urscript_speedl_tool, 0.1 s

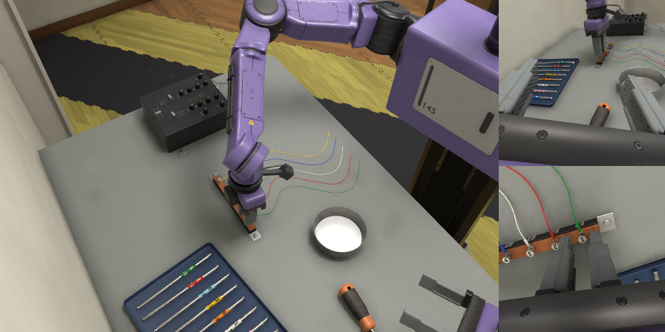R -29 940 590, -1 100 -1, 41 0 -91, 20. L 268 797 326, -82 7 56, 55 35 76, 94. Base. Camera 991, -2 79 61, 100 3 0

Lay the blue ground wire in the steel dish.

speedl(in_tool([-0.001, -0.052, -0.037, -0.10, -0.14, 1.85]), a=5) # right
rq_move(201) # right
speedl(in_tool([0.000, 0.000, 0.000, 0.00, 0.00, 0.00]), a=5) # left
rq_move(0) # left
set_base([0.000, 0.000, 0.00])
